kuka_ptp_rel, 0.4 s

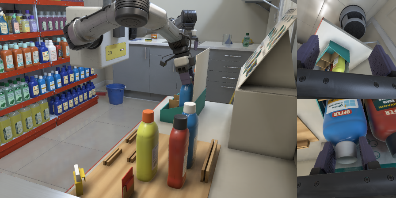R joints 111 29 -117 118 81 -67 91, 484 -97 189, 30 -1 -95, 3 100 0, 45. L joints 86 71 -70 131 100 -103 -4, 369 320 268, 0 0 -100, 91 42 0, 94. Torso joints 364. Camera 716 -1134 461, -35 88 -32, 93 37 2

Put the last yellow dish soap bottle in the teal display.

R: PTP_REL {A1 0.99, A2 0.29, A3 0.78, A4 -0.03, A5 1.48, A6 -0.71, A7 -0.84}
R: GRIP(52.4)
